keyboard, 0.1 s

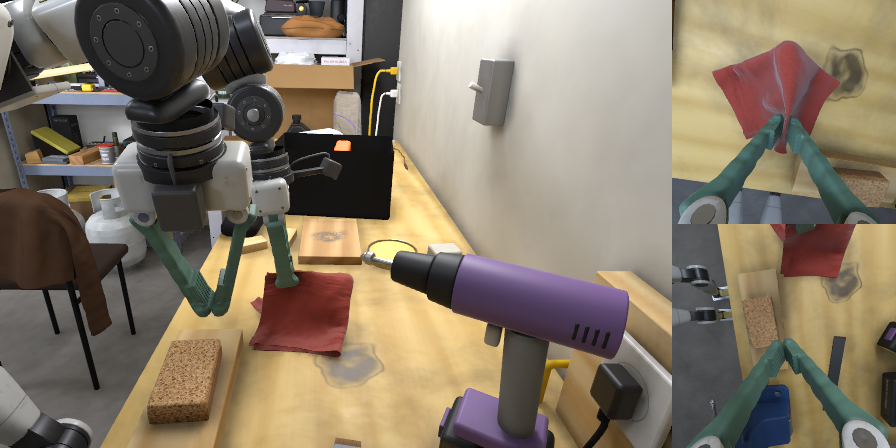R -120 240 364, 0 98 21, 100 -1 9, 0. L -70 335 572, 14 99 -5, 11 -6 -99, 3. Camera 1309, 1 39 92, 100 -2 0

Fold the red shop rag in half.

L> d8 r13 s11 k2 e2 x3
